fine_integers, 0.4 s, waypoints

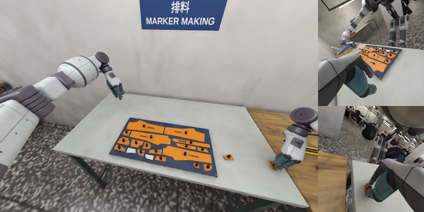R 580 -522 32, -7 4 -100, -82 56 8, 5, tips 21 40 153, 24 77 155, 9 54 93. L 785 423 175, -4 -6 -100, 43 90 -7, 13, tips 21 -35 154, 23 -81 155, 9 -54 92. Base. Camera 220 17 603, 76 15 -63, 20 -98 0
57995,-52210,3151,14467,-27447,-1089,524,2145,4002,15337,2362,7687,15484,887,5444,9259,78546,42328,17468,-6843,-30416,1110,1270,2104,-3463,15353,2328,-8123,15493,892,-5423,9249,0,0,0

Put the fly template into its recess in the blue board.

58022,-52208,2924,14483,-27456,-1080,77,2144,4457,15337,2347,7284,15492,845,5420,9231,78545,42348,17461,-6841,-30415,1113,1266,2098,-3474,15353,2322,-8111,15492,809,-5430,9206,-14,-4,3
